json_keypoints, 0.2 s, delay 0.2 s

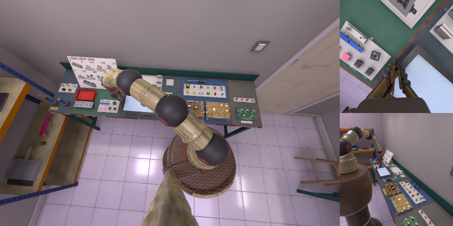R 637 443 39, 1 1 -100, 38 -93 0, 7. Base. Camera 36 183 1053, 34 -10 -93, -27 -96 1
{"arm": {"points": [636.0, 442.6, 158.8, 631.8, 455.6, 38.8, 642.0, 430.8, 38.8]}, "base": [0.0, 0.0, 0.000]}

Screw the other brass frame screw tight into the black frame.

{"arm": {"points": [634.4, 436.3, 157.6, 640.3, 445.0, 37.6, 629.6, 427.8, 37.6]}, "base": [-0.1, 0.0, 0.000]}
